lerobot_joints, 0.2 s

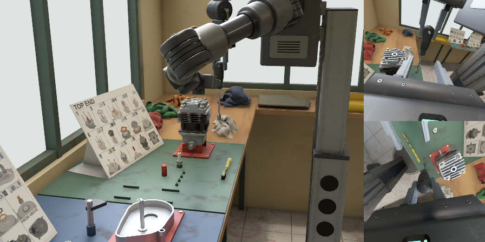R joints 119 -6 -102 131 -60 13 -30, 300 -7 1181, -1 -3 -100, 97 -23 -1, 32. L joints 66 57 -103 128 -11 22 -129, 316 88 1139, -20 -95 -22, -98 20 3, 55. Torso joints 915. Base. Camera 5 1567 1435, 26 -92 -28, -96 -27 -1
{"right_j1.pos": 118.7, "right_j2.pos": -6.2, "right_j3.pos": -102.4, "right_j4.pos": 130.9, "right_j5.pos": -60.3, "right_j6.pos": 13.4, "right_j7.pos": -29.7, "right_grip.pos": 29, "left_j1.pos": 66.1, "left_j2.pos": 57.4, "left_j3.pos": -103.2, "left_j4.pos": 128.5, "left_j5.pos": -10.9, "left_j6.pos": 21.7, "left_j7.pos": -128.6, "left_grip.pos": 50, "t1.pos": 915.4, "forward.pos": 0.0, "left.pos": 0.0, "turn_left.pos": 0.0}

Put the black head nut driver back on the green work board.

{"right_j1.pos": 118.1, "right_j2.pos": -7.0, "right_j3.pos": -102.6, "right_j4.pos": 131.3, "right_j5.pos": -60.3, "right_j6.pos": 12.4, "right_j7.pos": -30.1, "right_grip.pos": 0, "left_j1.pos": 60.2, "left_j2.pos": 52.4, "left_j3.pos": -101.8, "left_j4.pos": 127.0, "left_j5.pos": -4.1, "left_j6.pos": 22.6, "left_j7.pos": -131.0, "left_grip.pos": 50, "t1.pos": 915.8, "forward.pos": -0.1, "left.pos": 0.0, "turn_left.pos": 0.0}
